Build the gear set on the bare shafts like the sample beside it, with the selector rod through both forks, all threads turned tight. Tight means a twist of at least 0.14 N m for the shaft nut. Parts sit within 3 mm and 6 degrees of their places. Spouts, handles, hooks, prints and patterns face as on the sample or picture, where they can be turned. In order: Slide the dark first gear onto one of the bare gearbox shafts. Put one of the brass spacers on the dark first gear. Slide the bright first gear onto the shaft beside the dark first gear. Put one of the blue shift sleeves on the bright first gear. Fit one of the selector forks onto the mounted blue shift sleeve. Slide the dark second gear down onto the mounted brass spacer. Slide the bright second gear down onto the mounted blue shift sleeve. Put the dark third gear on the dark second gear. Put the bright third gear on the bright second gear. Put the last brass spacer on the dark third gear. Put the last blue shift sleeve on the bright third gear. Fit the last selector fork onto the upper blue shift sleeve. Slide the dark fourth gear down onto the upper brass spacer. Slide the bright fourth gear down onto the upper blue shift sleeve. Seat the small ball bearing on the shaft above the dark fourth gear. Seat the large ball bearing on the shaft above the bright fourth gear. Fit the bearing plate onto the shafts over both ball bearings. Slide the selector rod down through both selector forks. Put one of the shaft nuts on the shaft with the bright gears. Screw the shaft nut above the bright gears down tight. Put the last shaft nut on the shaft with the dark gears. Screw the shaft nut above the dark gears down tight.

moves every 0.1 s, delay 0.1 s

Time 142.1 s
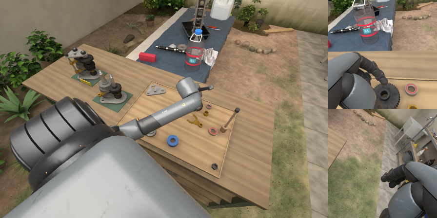C554 R642598246499600499568501573096t517487622i529606623m506607625r482607621e585502163 L550647372544590493498493400025t517482624i526425625m506456575r487460567e452617300 E543554

L527535492500500499500
L517532495
L507524498
L501513499
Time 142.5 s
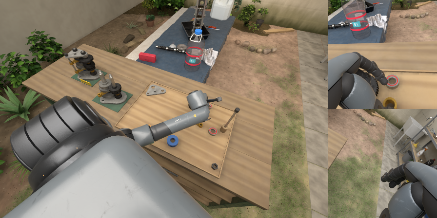C554 R642598246499600500568501573096t517487622i529606623m506607625r482607621e585502163 L561662369544589492498493400025t517482624i526425625m506456575r487460567e463619298 E543554

L499504500
hold
hold
L499507501
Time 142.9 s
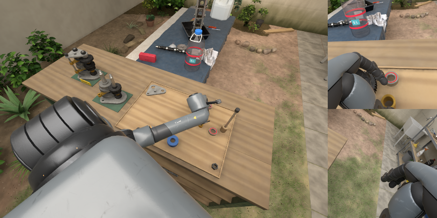C554 R642598246499600500568501573096t517487622i529606623m506607625r482607621e585502163 L561664369545589492498493400025t517482624i526425625m506456575r487460567e463619298 E543554

L498515501
L498518501499499500500
L499517500
L500513500
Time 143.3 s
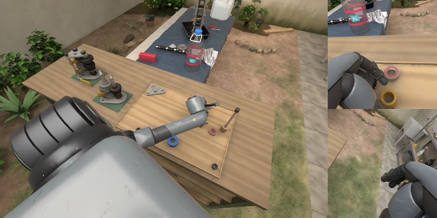C554 R642598246499600500568501573096t517487622i529606623m506607625r482607621e585502163 L560670370545589492499492400025t517482624i526425625m506456575r487460567e464619297 E543554

L500508500e499500502
L500503500
hold
hold
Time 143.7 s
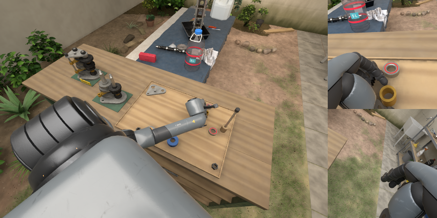C554 R642598246499600500568501573096t517487622i529606623m506607625r482607621e585501163 L560673370545589492499492400025t517482624i526425625m506456575r487460567e464619298 E543554

Lt500494500i500505500
Lt500488500i499511500
Lt500488500i499512500
Lt500498499i500502499m500500499
Lt501493498i500507498m500500498r500500498
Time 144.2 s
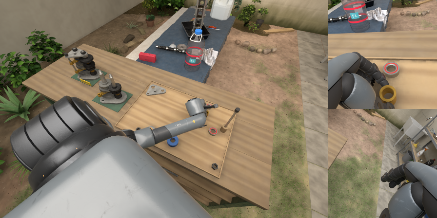C554 R642598246499600500568501573096t517487622i529606623m506607625r482607621e585501163 L560673370545589492499492400013t517474624i525433625m506456575r487460567e464619298 E543554

Lt502486496i499514495m500500497r500500497
Lt502482495i499517494m500500497r500500497
Lm500500497r500500497
L500494500t503482495i499518494m500500497r500500497
